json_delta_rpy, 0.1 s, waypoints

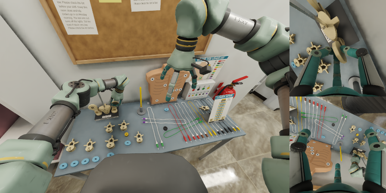R 432 -134 1220, 0 0 -100, 0 100 0, 142, tips 0 -82 147, 71 41 147, -71 41 147. L 625 229 897, -3 41 -91, 99 15 4, 6, tips 0 15 146, 5 -7 142, -6 -7 142. Base. Camera 110 -2 1470, 72 -1 -69, -2 -100 0

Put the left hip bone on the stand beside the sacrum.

{"right": {"position": {"x": 0.0, "y": 0.4, "z": 0.0}, "thumb": {"thumb_x": 0.0, "thumb_y": 0.1, "thumb_z": 0.0}}, "left": {"position": {"x": -0.2, "y": 0.5, "z": -1.6}, "grip": 0.00, "thumb": {"thumb_x": 0.0, "thumb_y": -10.0, "thumb_z": -5.0}, "index": {"index_x": -8.0, "index_y": 7.0, "index_z": -6.0}, "middle": {"middle_x": 8.0, "middle_y": 7.0, "middle_z": -6.0}}, "base": {"forward": -0.2, "left": 0.4, "turn_left": 0.1}}
